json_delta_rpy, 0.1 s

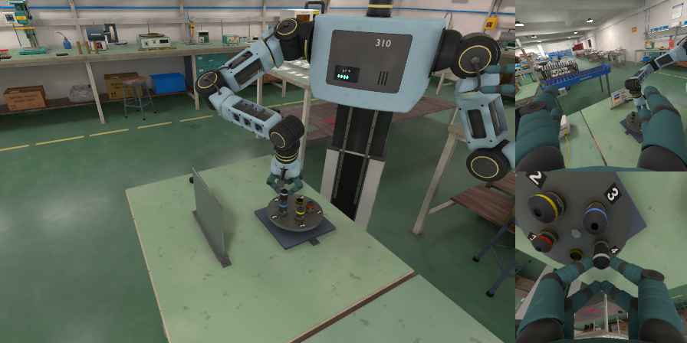R 273 -134 101, -33 -9 -94, 25 -97 0, 18, tips 19 -17 130, 19 18 131, -19 6 127, -19 -6 127. L 310 290 476, 49 -87 -7, -87 -47 -16, 112, tips 19 66 131, 19 -66 131, -19 -66 131, -19 66 131. Base. Camera 975 134 596, -76 -40 -51, -47 88 2

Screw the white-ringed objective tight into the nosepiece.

{"right": {"position": {"x": 1.0, "y": 2.9, "z": -0.1}, "rotation": {"roll": -0.1, "pitch": 0.0, "yaw": -12.2}, "grip": 0.03}}
